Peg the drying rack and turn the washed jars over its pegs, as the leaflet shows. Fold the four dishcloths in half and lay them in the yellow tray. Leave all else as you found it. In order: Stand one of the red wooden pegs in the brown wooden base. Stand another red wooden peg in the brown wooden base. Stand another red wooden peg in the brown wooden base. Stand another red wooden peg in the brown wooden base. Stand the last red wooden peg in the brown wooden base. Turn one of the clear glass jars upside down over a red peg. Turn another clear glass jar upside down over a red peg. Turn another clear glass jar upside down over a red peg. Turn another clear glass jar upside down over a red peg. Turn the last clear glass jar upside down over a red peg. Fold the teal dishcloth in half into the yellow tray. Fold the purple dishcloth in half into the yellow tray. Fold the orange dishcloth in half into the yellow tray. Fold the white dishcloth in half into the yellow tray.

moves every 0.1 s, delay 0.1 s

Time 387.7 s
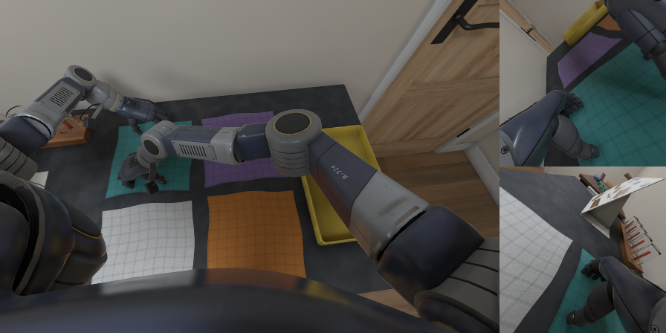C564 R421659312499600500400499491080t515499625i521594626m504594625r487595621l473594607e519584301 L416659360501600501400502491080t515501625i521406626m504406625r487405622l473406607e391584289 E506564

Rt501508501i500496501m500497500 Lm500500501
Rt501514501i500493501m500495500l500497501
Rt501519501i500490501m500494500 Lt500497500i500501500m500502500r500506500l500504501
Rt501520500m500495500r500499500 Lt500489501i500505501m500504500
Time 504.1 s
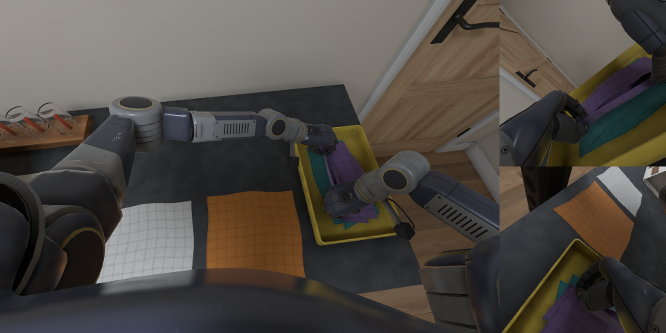C564 R563655289534594505407534487000t516543622i521557625m504556624r487554621l472555609e621584239 L556655337533594504406533487001t516457623i521442625m504441625r487447621l472445610e443592317 E506564

R498500499 L498499499500500499500
R497500499500500499500 L497499499
R495500499500501498500 L496500499500501498500
R494499499501501498500 L495500498501501498500
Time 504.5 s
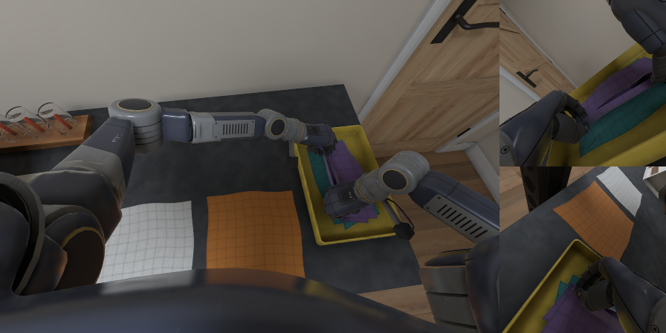C564 R562655289534594505407534487000t516543622i521557625m504556624r487554621l472555609e621585239 L556655338534594504407534487001t516457623i521442625m504441625r487447621l472445610e442592316 E506564

R493499498501501498500 L494499498501501497500
R493500498500501497500 L494499498500501497500
R494500499500500497500 L495499498500500498500
R494500499501500498500 L495499499500500498500
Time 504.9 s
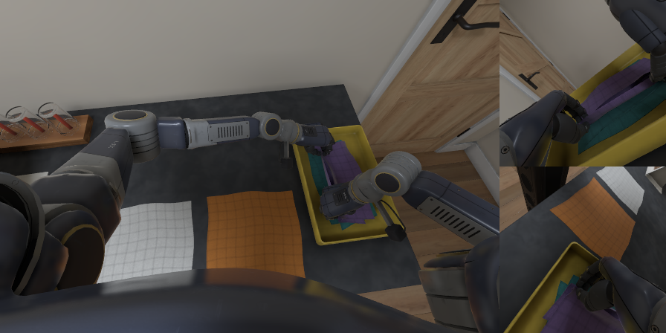C564 R560655288537593505408537489000t516543622i521557625m504556624r487554621l472555609e620586242 L554655337537593504408537489001t516457623i521442625m504441625r487447621l472445610e439597313 E506564

R495500498 L496500499500501498500
R496499498500501499500
L498499499
R499500500500500499500
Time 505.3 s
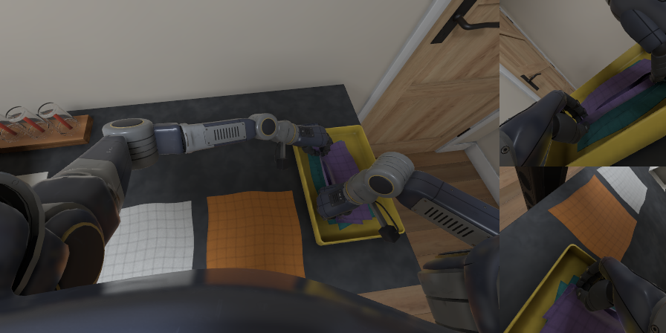C564 R558655288540592505409540490000t516543622i521557625m504556624r487554621l472555609e620587244 L553655337540592504409540490001t516457623i521442625m504441625r487447621l472445610e437600310 E506564

hold
hold
R499499499
R499498499t501507497i499495498m500499499r500502501l500502500 L499498499t501492497i499507498m501504499r500498501l500498500
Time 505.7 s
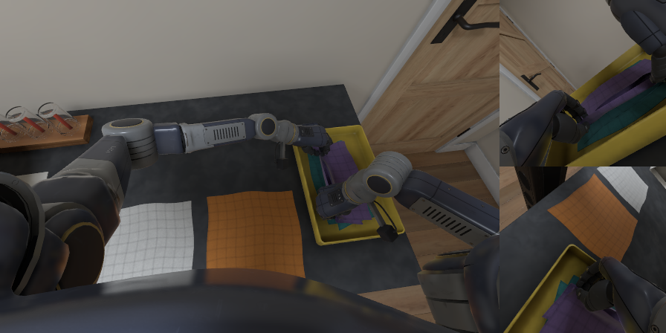C564 R558656288540591505409541490000t516543622i521557625m504556624r487554621l472555609e620587244 L552655337539592504409540490001t516457623i521442625m504441625r487447621l472445610e437600310 E506564

R499498499t500496501i499501500m500504500r500507501l500507500 L499497499t500503500i499500499m500499499r500493501l500494500
R499498499t499489503i500505501m500506501r500509500l500508500 L499497499t499510502i500497500m500498500r500492500
R499497499t499484503i500509501m500510501r500509499l500510500 L498498499t499516502i500491500m500492500r500491499l500492500
R498497499t500490502i500505501m500504501r500505500l501505500 L498498499t499511502i500494501m500496501r500495500l500494500
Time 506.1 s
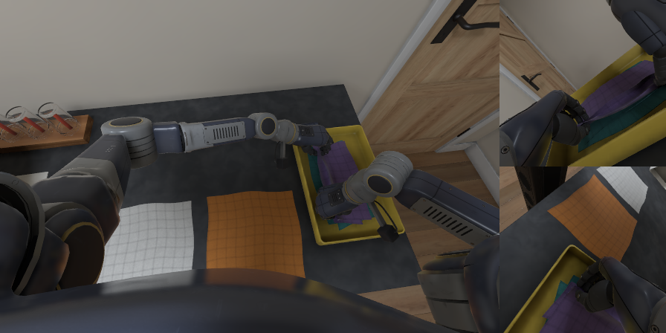C564 R558655288540591505409541490009t515536624i521560625m504561625r487561622l472562609e620587245 L552655337540592504409540490008t515463624i521440625m504439625r487440622l472440610e437599311 E506564

R497497499t500492500i500506500m500506500r500507500l501507500 L498497499t500509500i500493500m500494500r500493500l501492500
R497497499t500498500i500502500m500502500r500503500l500503500 L497496499t500503500i500497500m500498500r500496500
R496495499t500496500i500504500m500506500r500504500l500505500 L496494498t500503500i500496500m500496500r500495500l500494500
R494492498 L495492498t500502500m500497500
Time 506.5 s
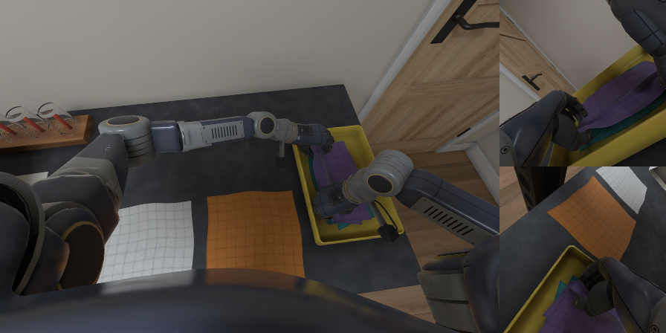C564 R558654288540591505409541490024t515527625i521567625m504566625r487568621l473569609e620587245 L552654337539592504409540490026t515474624i521433625m504433625r487433621l473432610e436599311 E506564

R493488498500500501500t500497500i500503500m499506500r500503500l500503500 L493488499t500502500i500497500m500497500r500497500l500497500e493488507
R493485498500500502500t500497500i500502500m499506500r500503500l500502500 L493485499500500502500t500503500m500497500r500498500l500497500e493480512
R493482498500500504500i500502500m500502500 L493481499500500504500i500498500m500498500e496472516
R493479497499500506500t500497500i500502500r500502500l500502500 L493478499499500506500t500502500i500498500m500498500r500498500e498464518
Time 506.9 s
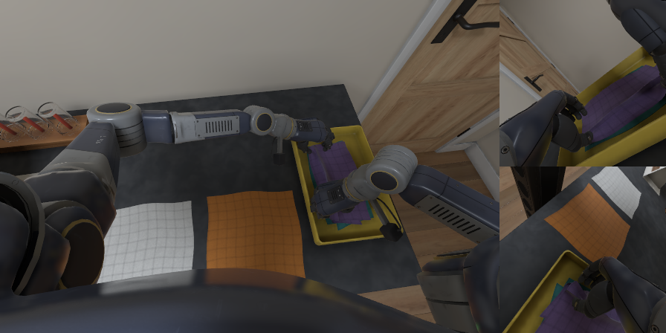C564 R555648288538592505408538490033t515523625i521570626m504573625r487571621l472573609e620586246 L549648337538593504408538490033t515477625i521429625m504429625r487429622l472427610e433593314 E506564

R494477497499500507500t500498500i500502500 L493476499499500508500e502459518
R494476498499500508500t500498500i500502500m500501500r500502500l500502500 L494476498499500509500t500502500i500498500m500498500r500498500l500498500e505458516
R495479498499500508500m500501500 L495479498499500508500e505466511
R497485499499500507500 L497484498499500506500e506475507
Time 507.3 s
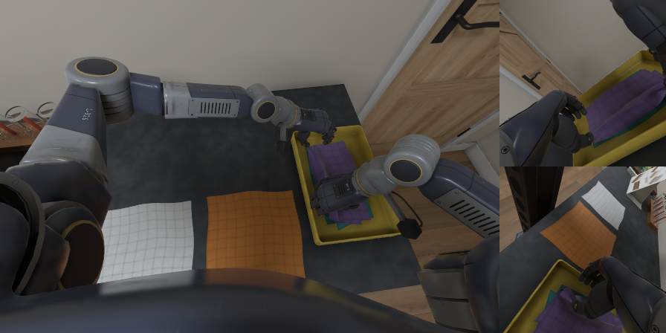C564 R552638287527596503404527489037t515521625i521573626m504573625r487573622l472575609e621584243 L546638337526596503404527489037t514479625i521427625m504427625r487427622l472425610e433575322 E506564

R498492499 L498491499500500504500e503487503
Le502497501
L499499499
hold
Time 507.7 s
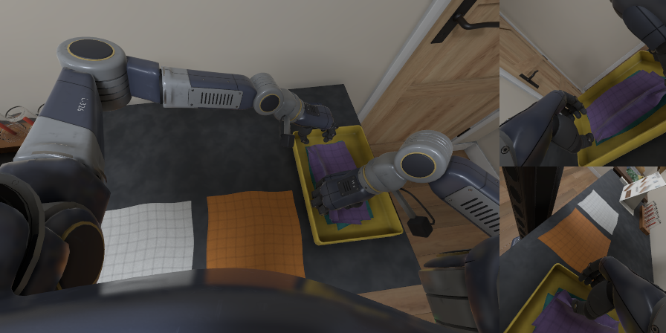C564 R551635287522597503403522489038t515521625i521573626m504574625r487574622l472575609e621584241 L545635337521598503403522489038t514479625i521427625m504426625r487426622l472424610e435568324 E506564

hold
hold
hold
L500500498
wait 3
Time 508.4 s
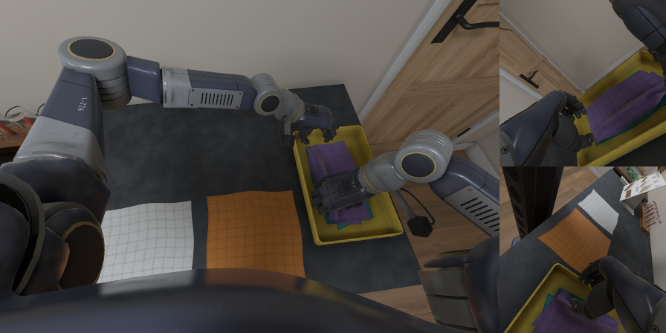C564 R551635287522597503403523489038t515521625i521573626m504574625r487574622l472575609e621584241 L545635336522598503403522489038t514479625i521427625m504426625r487426622l472424610e435568324 E506564

R499499500 L498499500
R497499501 L497499501 B499499499
R496500503 L495499502 B498498497
R495500504500499500500 L493499503500499500500 B497497496
R493499505 L491499505 B496496494
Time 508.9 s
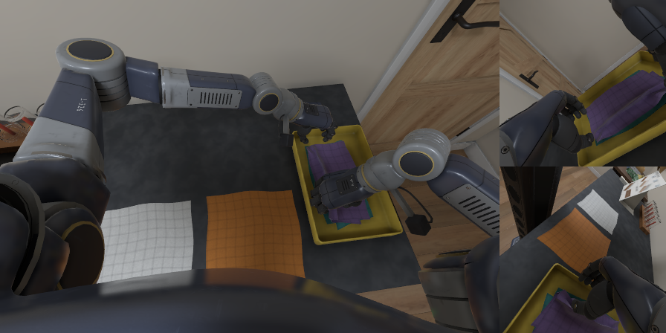C564 R551635288522597503403523489038t515521625i521573626m504574625r487574622l472575609e621584242 L545635337522598502403522489038t514479625i521427625m504426625r487426622l472424610e434568324 E506564

R492499506500498500500 L489500506500498500500 B495495493
R491500507 L488500507 B494494492
R489500509501498500500 L486499509500498500500 B494493491
R487499511501498500500 L484499510500498500500e489501497 B493492490
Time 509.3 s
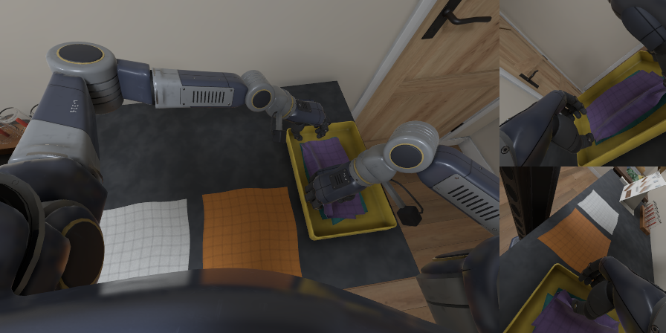C564 R547635291522597503403523487038t515521625i521573626m504574625r487574622l472575609e620585249 L540635340522598503403522487038t514479625i521427625m504426625r487426622l472424610e430570323 E506564

R486499512500498500500 L483499511500498500500 B492492489
R485500512500497500500 L481499511500497500500 B491491487
R484500512500497500500 L479499511500497500500 B491491486
R483499513501497500500 L478500512500497500500 B490490486
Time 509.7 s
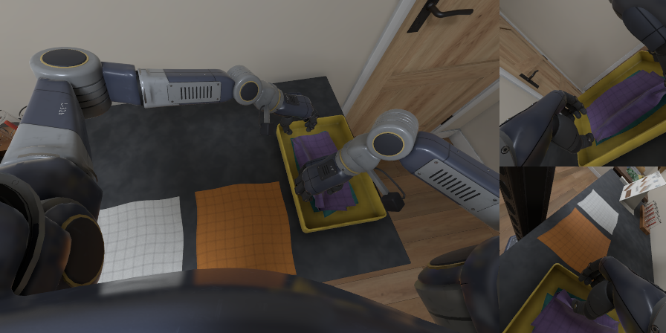C564 R541635296522597504404523483038t515521625i521573626m504574625r487574622l472575609e618587260 L533635345522598503404522483038t514479625i521427625m504426625r487426622l472424610e424570321 E506564

R482499514501497500500 L478500513500497500500 B490489486
R482499515500497501500 L477499514500497500500e485502493 B489489485
R482500515500497501500 L476499514500497500500 B489489484
R480500514501497500500 L475500513500497500500 B489488484
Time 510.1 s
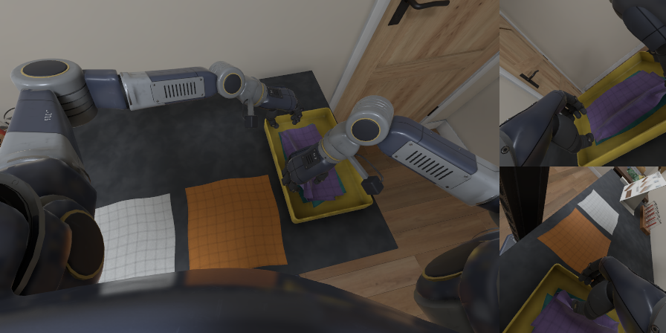C564 R534635303522597505405522479038t515521625i521573626m504574625r487574622l472575609e613588271 L523635352522598504405522479038t514479625i521427625m504426625r487426622l472424610e417572317 E506564

R479499514501497500500 L474500512500497500500 B489488484
R480499515500497500500 L474499513500497500500 B488489484
R480500514500497500500e483495524 L475499513500496500500e487502492 B488489483
R479500513501496500500 L474500511500496500500e488501492 B489488484
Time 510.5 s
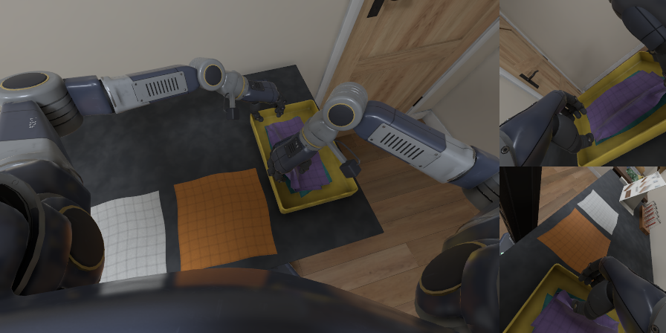C564 R526635309522597506406522475038t515521625i521573626m504574625r487574622l472575609e606588281 L513635357521598505406522475038t514479625i521427625m504426625r487426622l472424610e411575312 E506564

R480499513501496500500 L475499511500497500500e489502492 B490488484
R481499513500497501500 L476499511500497500500e489503491 B489489485
R482500512500497501500 L476500511500497501500 B489490485
R482500510500497500500 L477499509500497500500 B490490486
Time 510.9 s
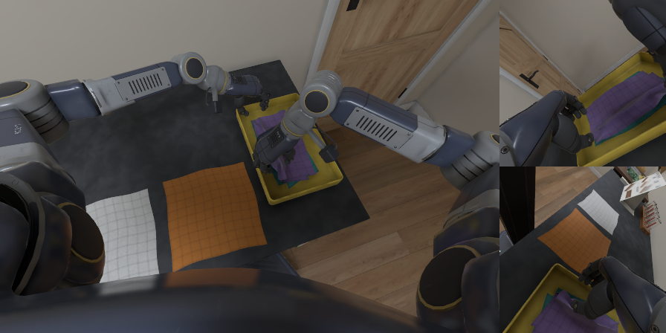C564 R516635316521597507408522469038t515521625i521573626m504574625r487574622l472575609e597586292 L500635363521597506408522469038t514479625i521427625m504426625r487426622l472424610e404575308 E506564

R482499510501498500500 L478499508500498500500 B491490487
R484499510501498500500 L480500509500498500500 B491491488
R486500509500498500500 L482500507500498500500 B492492488
R487500507500498500500 L483499505500498500500 B493492489
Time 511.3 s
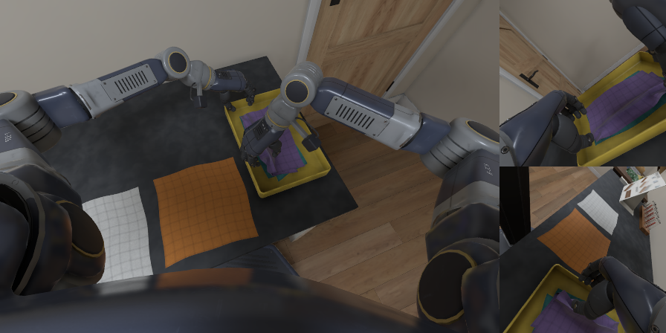C564 R509635321521597508409522466038t515521625i521573626m504574625r487574622l472575609e591585298 L492635368521598507409522466038t514479625i521427625m504426625r487426622l472424610e401578305 E506564

R487499506500498500500 L485499505500498500500e496498497 B494493491
R489499505500498500500 L487499505500498501500 B494494492
R491500504 L488499504501498501500 B495495493
R493500503501499501500 L491499502 B496496494
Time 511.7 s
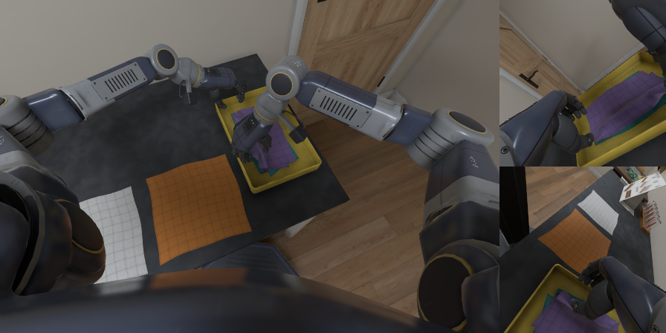C564 R503635325521597508410523463038t515521625i521573626m504574625r487574622l472575609e584584302 L483635371520598508410522463038t514479625i521427625m504426625r487426622l472424610e398578302 E506564

R495499502 L494499501 B497497495
R497499501500499500500 L496500501 B498498497
R499500501 L498500500500499500500
R499500500
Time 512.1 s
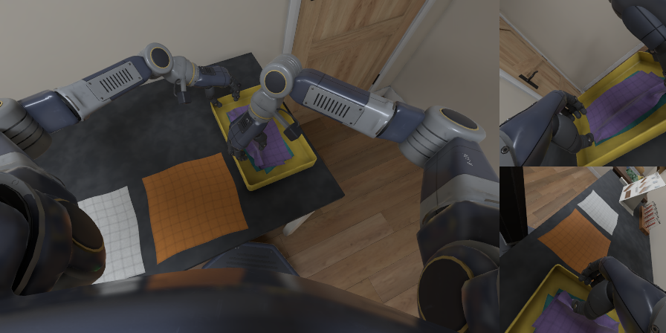C564 R500635326520597509410522461038t515521625i521573626m504574625r487574622l472575609e581584304 L480635372520598509410522462038t514479625i521427625m504426625r487426622l472424610e397578301 E506564

hold
L500499499
hold
hold
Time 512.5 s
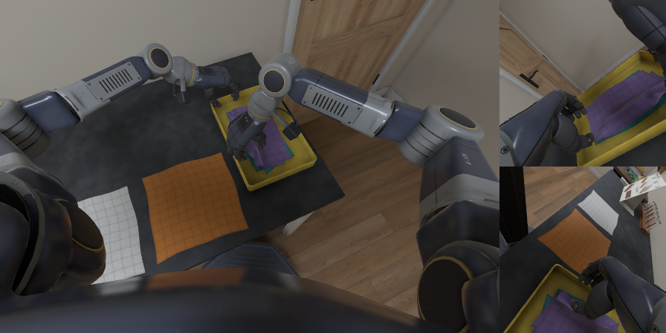C564 R500635326520597509411522461038t515521625i521573626m504574625r487574622l472575609e581584304 L480635372520598509410522461038t514479625i521427625m504426625r487426622l472424610e397578301 E506564

hold
R497500494500500501500t500492500i500508500m500507500r500507500l500507500 L497500494t501508500i500492500m500493500r500492500l500492500
R492501487t500487500i500513500m500513500r500513500l501511500 L493501487500500501500t501513500i500487500m500487500r500487500l500488500
R488502481499501502500 L489501480499501502500
R484502475499501503500 L486501476499501503500l501495499
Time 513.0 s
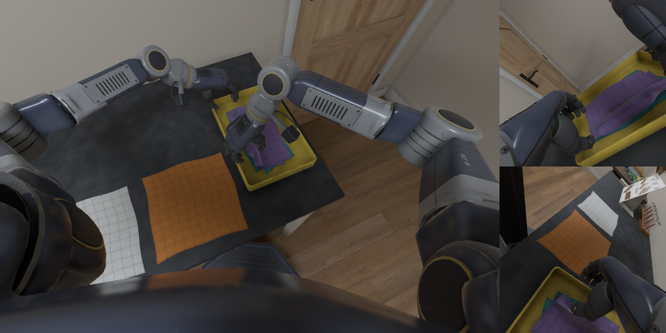C564 R498635324520598509410522461052t515514625i521580626m504580625r487581622l472582610e581585303 L478636369520598509410521461052t515486625i521419625m504420626r487419622l472416610e395578299 E506564

R482503471499501504500l500502500 L484503472499501503500e483491483
R480503469498501504500l499502500 L482503469499501504500e483491481
R480503469498501504500 L481503468498501504500e484493479
R480504469499501505500l500501500 L481503468498501503500e485494478
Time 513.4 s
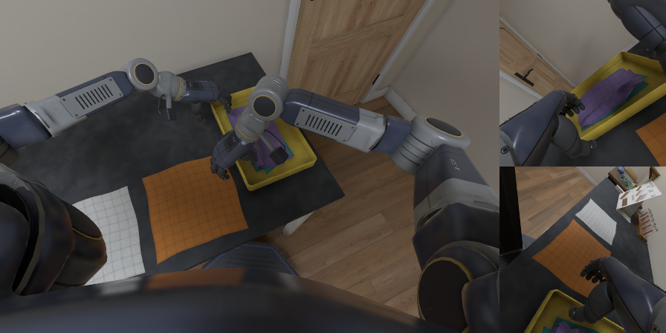C564 R490637312515599506409516462063t515508625i521586626m504586625r487587622l473588609e579590302 L471637358515599507409516462063t515492625i521414625m504414625r487414622l473411609e388575291 E506564

R480504468499500505500 L481503468498501503500e485493477
R479503468498500504500e490509499 L482503469498501504500
R479503468498501504500e489508499 L482503469499501504500
R480504468498501504500e489510497 L481503469499501504500
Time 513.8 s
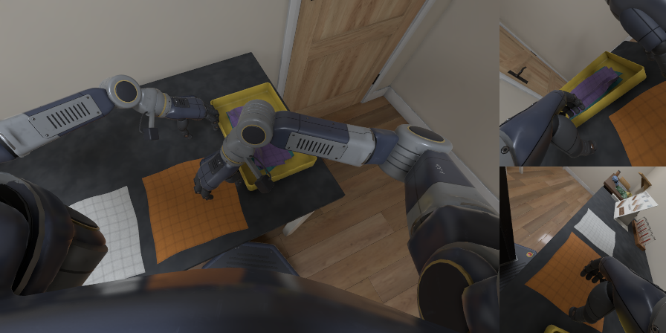C564 R480638298508600504408509463064t515508625i521586626m504586625r487587622l473589609e575594301 L462638344510599504408511463063t515492625i521414625m504414625r487414622l473411609e381571280 E506564

R480505469498501505500e489512495 L481504468498501504500
R480507469499501505500 L483507469498501504500
R482513471499501504500 L485513472498501503500
R485520476499501504500 L486520476498501503500
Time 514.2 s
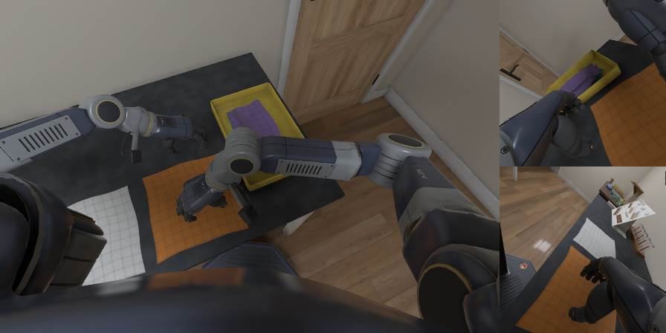C564 R471641284502600501407502464064t515508625i521586626m504586625r487587622l473589609e570599300 L454641330504600502407505464063t515492625i521414625m504414625r487413622l473411609e376568268 E506564

R490525483 L490525483
R495526490 L495526490
R498523495 L498522495e502511498
R500517498 L500516498e502507502
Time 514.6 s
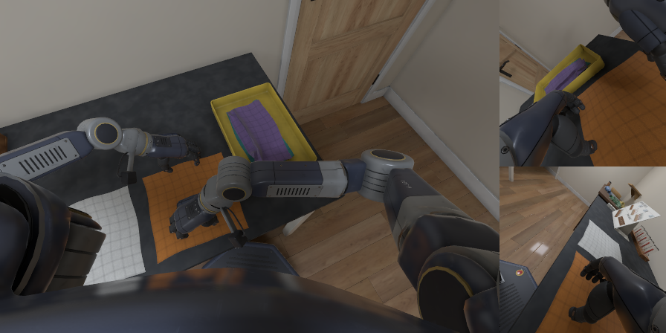C564 R466652277499600500406499465064t515508625i521586626m504586625r487587622l473589609e567606295 L449652323502600501406502465063t515492625i521414625m504414625r487413622l473411609e376573261 E506564

R501511499 L501511499e502506502
R501508499 L501508499
R501506499 L501506499
R501505499 L500504499
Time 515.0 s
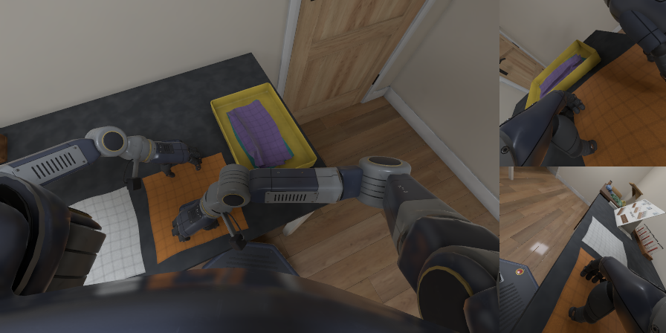C564 R465658276499600500406499465064t515508625i521586626m504586625r487587622l473589609e566608293 L448658322502600500406502465063t515492625i521414625m504414625r487413622l473411609e377576261 E506564

R501504499 L500503499
R501503500 L501503499
R501503500 L501502499
L501502499
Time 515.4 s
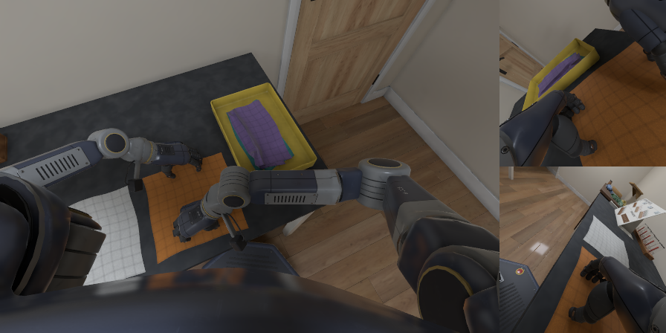C564 R465659276499600500406499465064t515507625i521586626m504586625r487587622l473589609e567608292 L448660322502600500406502465064t515492625i521414625m504414625r487413622l473411609e377577262 E506564

Rt501500500
R501503500
hold
Ri500501500
Rr500497500l500498500 Lt500498500i500501500r500503500l500504500
Rt501508500i500497500m500498500r500494500l500494500 Lt500491500i500504500m500502500r500506500l500506500
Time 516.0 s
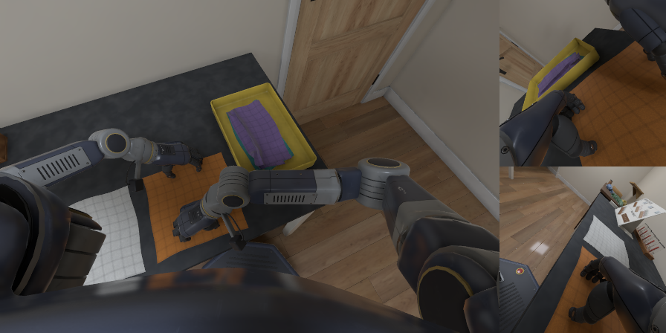C564 R465659277499600500406499465064t515507624i521586626m504586625r487587622l473589609e566608293 L448660323501600501406501465064t515493624i521414625m504414625r487413622l473411609e377577262 E506564

Rt501516499i500493500m500496500 Lt501483499i500508500m500504500
Rt501522498i500489499m500494499 Lt501478498i500510500m500506500l500502500
Rt501522497m500494499r500498500l500499500 Lt501478497i500508499m500507499r500502500l500502500
Rt501520497i500490499m500494499r500496500l500496500 Li500507499m500509499r500505500l500506500
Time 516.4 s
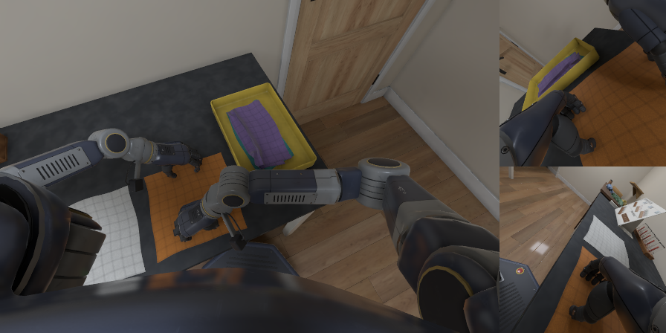C564 R465659277499600500406499465055t515512624i521582625m504583625r487581622l473583609e566608293 L448660323501600501406501465051t515485624i521421625m504415625r487419622l473417609e377577262 E506564

Rt501513498m500495500r500493500l500493500 Lt500496500m500509500r500508500l500508500
Rt500503500m500495500r500492500l500492500 Lt499502501r500508500l500507500
Rt500497501r500493500l500494500 Lt499504501m500507500r500506500l500505500
Rt500496502m500497501l500496500 Lt500504501i500500501r500504500l500504500
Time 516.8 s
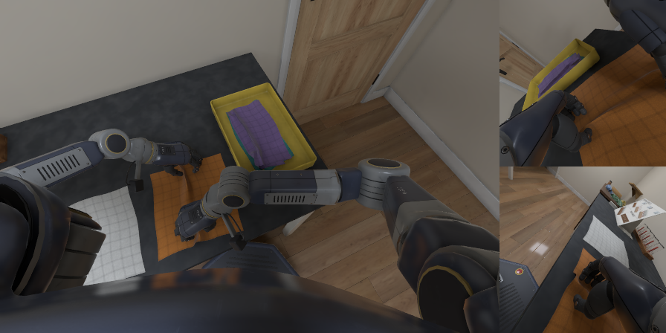C564 R465660276498600500406498465032t516529622i521575625m504576624r487574622l473576609e566608292 L449660322502600501406502465032t516471623i521428624m504420625r487427622l473425609e377578262 E506564

Rr500497500l500497500 Lt500503501
Rt500493502i500500501m500501501r500501500l500501500 Lt500505501i500498501m500503500r500498500l500498500
Rt499488501i500504500m500504500r500507500l500507500 Lt500510501i500494500m500499500r500493500l500492500
Rt499485501i500507500m500506500r500511500l500510500 Lt500513501i500492500m500497500r500490500l500489500
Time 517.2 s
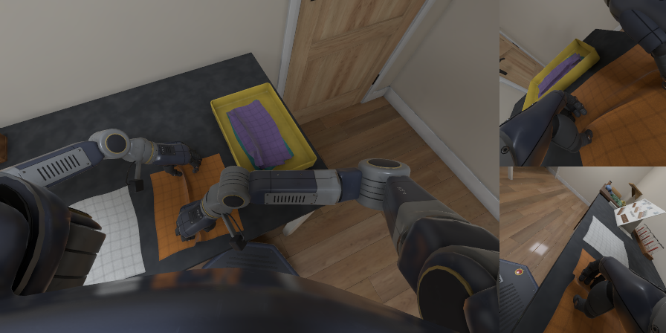C564 R465659276498600500406498465030t516528623i521573625m504574625r487570622l472572609e566608292 L449660322502600501406502465033t515474623i521428625m504423625r487430622l473428609e377578262 E506564

Rt499485501i500508500m500506500l500508500 Lt500513501i500493500r500492500
Rt500485501m500505500 Lt500513501m501497500
Rt500484501m500504500 Lt500513501i500499500
Rt500484501 Lt500513501m500499500
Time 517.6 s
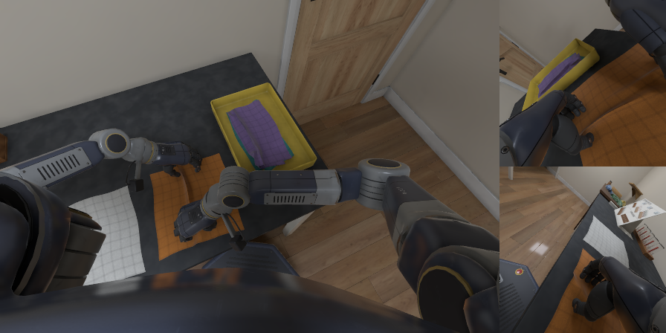C564 R465659276498600500406498465044t515521623i521580625m504580625r487580622l472582610e566608292 L449660323502600501406502465045t515480624i521420625m504420625r487420622l473417609e377578262 E506564

Rt500485501i500500501 Lt500513500
Rt500486501m500499501 Lt500513500
Rt500493501i500497500m500496500r500498500l500498500 Lt500505500r500502500l500503500
Rt501506500m500499500r500496500l500496500 Lt500493500i500503500m500502500r500505500l500506500
